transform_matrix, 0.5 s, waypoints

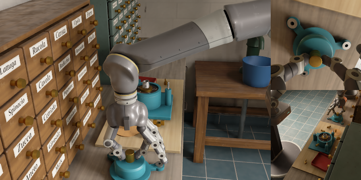R 587 348 914, -3 -1 -100, -97 -24 3, 21, tips 0 -24 175, 30 94 176, 0 20 177, -30 96 176. Camera 394 1028 1453, 22 -88 -43, -97 -24 -2
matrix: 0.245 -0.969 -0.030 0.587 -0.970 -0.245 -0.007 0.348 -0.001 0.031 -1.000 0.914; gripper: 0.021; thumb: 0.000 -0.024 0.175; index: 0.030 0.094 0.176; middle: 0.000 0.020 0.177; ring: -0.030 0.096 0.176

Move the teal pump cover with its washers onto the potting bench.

matrix: 0.244 -0.969 -0.028 0.586 -0.970 -0.244 -0.005 0.348 -0.002 0.028 -1.000 0.912; gripper: 0.027; thumb: 0.000 -0.029 0.175; middle: 0.000 0.024 0.177
